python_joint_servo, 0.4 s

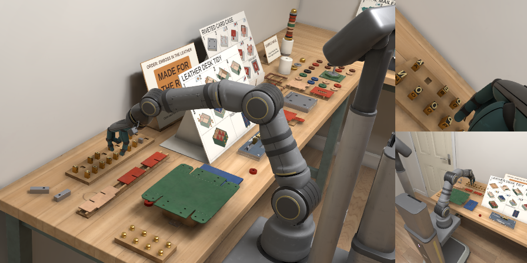R joints 4 24 8 89 -12 31 13, 604 20 73, 0 -1 -100, 100 -5 0, 14, tips 13 21 104, 13 58 106, 6 36 62. Torso joints 404. Base. Camera -196 1185 887, 38 -80 -46, -87 -48 12
arm.servo_j([0.077, 0.423, 0.138, 1.549, -0.213, 0.534, 0.222])
arm.gripper.move(0.014)
arm.move_thumb(0.013, 0.021, 0.104)
arm.move_index(0.013, 0.058, 0.106)
arm.move_middle(0.006, 0.036, 0.062)
torso.move(0.404)
base.move(0.000, 0.000, 0.000)

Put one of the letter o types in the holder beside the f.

arm.servo_j([-0.015, 0.584, 0.098, 1.384, -0.264, 0.542, 0.316])
arm.gripper.move(0.013)
arm.move_index(0.013, 0.057, 0.105)
arm.move_middle(0.006, 0.037, 0.062)
